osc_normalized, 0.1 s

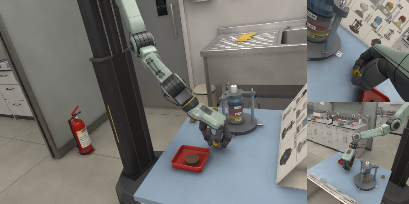R 679 -257 27, 0 -1 -100, 98 20 0, 18, tips 20 39 148, 31 77 150, 7 76 149, -13 49 71. Base. Camera 1067 -914 562, -65 65 -40, 75 64 -19

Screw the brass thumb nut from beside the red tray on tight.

[0.020, 0.072, 0.098, -0.001, -0.002, 0.070, 0.95, -0.001, -0.022, 0.001, -0.001, 0.007, 0.001, 0.006, 0.007, 0.002, 0.000, 0.005, -0.011, 0.000, 0.000, 0.000]
